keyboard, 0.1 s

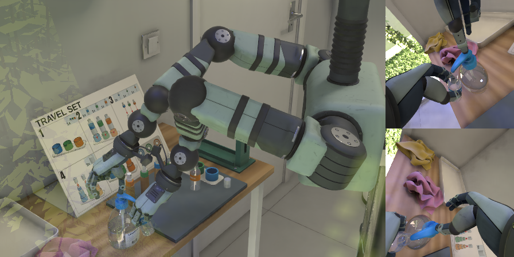R -213 785 1111, 1 100 -1, -98 1 -20, 45, tips 12 10 105, 20 68 105, 5 68 105, -9 34 55. L -128 846 1092, -19 93 32, 65 -12 75, 25, tips 13 -21 104, 20 -59 105, 5 -59 105, -8 -36 47. Base. Camera 953, 0 48 88, 100 0 0

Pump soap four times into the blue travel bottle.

R> r7 x3 L> x15
